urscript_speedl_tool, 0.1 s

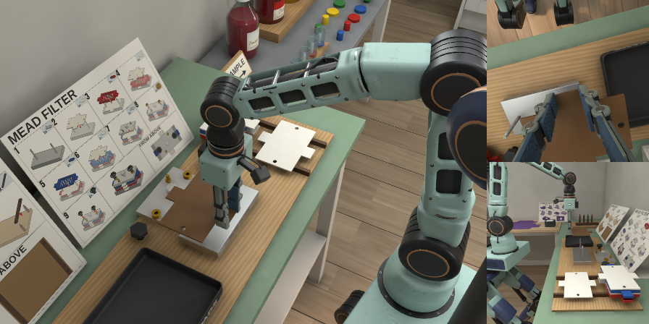R -25 862 682, 1 100 0, -45 0 -89, 35. Base. Camera 1824, 0 73 69, 100 -1 0

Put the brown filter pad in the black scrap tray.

speedl(in_tool([-0.004, 0.234, 0.000, 0.01, -0.03, 0.01]), a=5)
rq_move(255)
set_base([0.000, 0.000, 0.00])
